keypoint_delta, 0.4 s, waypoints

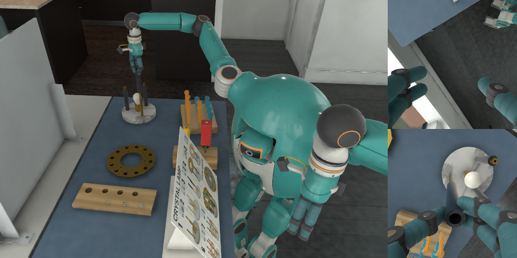R -254 647 1311, -1 100 3, -48 -3 88, 10, tips 0 -14 144, 12 13 146, -12 13 146. L 239 520 391, 0 100 -1, 58 1 82, 60, tips 0 39 145, 12 -38 146, -12 -38 146. Base. Camera 933, 1 60 80, 100 -2 0

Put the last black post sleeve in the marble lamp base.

R499506501497500507507500489t500515493i500485494m500486495 L499500500503500504498500497t500500500i500499501m500499501 B500500500
